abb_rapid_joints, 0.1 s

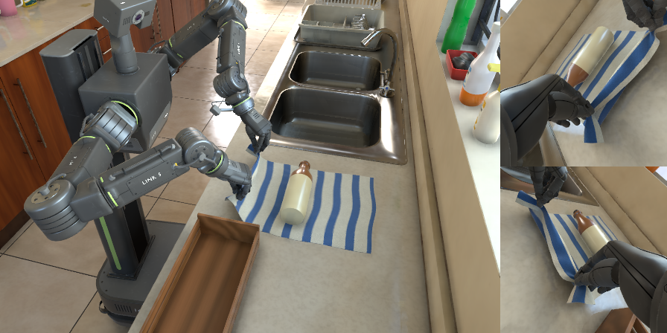R joints 132 87 -116 126 97 -65 18, 425 -290 71, -5 11 -99, 91 41 0, 0, tips 12 37 105, 17 42 105, 3 44 107, -11 38 102, -23 40 92. L joints 131 5 -114 105 87 -51 80, 451 -113 71, 0 0 -100, -90 43 0, 0, tips 12 -41 104, 19 -39 105, 3 -41 107, -10 -38 103, -23 -39 92. Torso joints 602. Base. Camera 568 -995 723, -12 77 -63, 99 15 0
T_ROB_R: MoveAbsJ [132.4,86.9,-116.2,125.5,97.1,-64.6,17.5], vmax, fine, tool0;
T_ROB_R: g_MoveTo 0.0;
T_ROB_R: Set_thumb [12.1,36.9,105.3];
T_ROB_R: Set_index [16.7,42.3,105.5];
T_ROB_R: Set_middle [3.4,44.0,106.7];
T_ROB_R: Set_ring [-10.9,38.4,101.8];
T_ROB_R: Set_little [-23.1,39.9,91.9];
T_ROB_L: MoveAbsJ [130.8,4.7,-113.9,105.3,87.1,-50.8,80.1], vmax, fine, tool0;
T_ROB_L: g_MoveTo 0.0;
T_ROB_L: Set_thumb [11.8,-41.4,104.1];
T_ROB_L: Set_index [18.8,-39.4,104.6];
T_ROB_L: Set_middle [2.7,-41.4,107.3];
T_ROB_L: Set_ring [-10.5,-37.9,102.5];
T_ROB_L: Set_little [-22.8,-39.3,92.1];
Set_torso [601.7];
Set_base [0.0,0.0,0.0];

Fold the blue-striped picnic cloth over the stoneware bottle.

T_ROB_R: MoveAbsJ [131.8,83.2,-115.9,121.1,99.0,-64.3,17.0], vmax, fine, tool0;
T_ROB_R: g_MoveTo 0.4;
T_ROB_R: Set_thumb [14.6,56.2,97.9];
T_ROB_R: Set_index [17.0,31.9,100.8];
T_ROB_R: Set_middle [4.0,35.7,102.6];
T_ROB_R: Set_ring [-10.9,39.1,102.2];
T_ROB_R: Set_little [-23.0,40.0,91.8];
T_ROB_L: MoveAbsJ [130.1,4.2,-113.8,101.5,88.3,-51.5,77.1], vmax, fine, tool0;
T_ROB_L: Set_thumb [14.5,-55.4,98.4];
T_ROB_L: Set_index [16.8,-30.5,100.7];
T_ROB_L: Set_middle [3.7,-34.5,103.6];
T_ROB_L: Set_ring [-10.5,-38.7,102.5];
T_ROB_L: Set_little [-23.1,-40.2,92.0];
Set_base [-0.1,-0.2,0.0];
